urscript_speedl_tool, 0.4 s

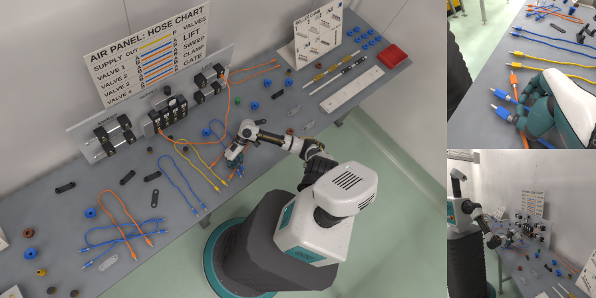R 223 1433 582, 23 90 -38, -85 0 -52, 0, tips 19 35 106, 19 50 108, 6 44 64, -10 41 57, -22 41 51. Base. Camera 2301, 10 90 43, 99 -11 0

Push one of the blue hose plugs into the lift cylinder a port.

speedl(in_tool([0.007, 0.006, 0.008, 0.00, 0.00, 0.00]), a=5)
rq_move(254)
set_thumb([0.000, 0.002, -0.002])
set_index([0.000, -0.003, -0.004])
set_middle([0.000, 0.000, 0.000])
set_ring([-0.001, 0.003, -0.002])
set_little([0.000, 0.000, 0.000])
set_base([0.000, 0.000, 0.000])
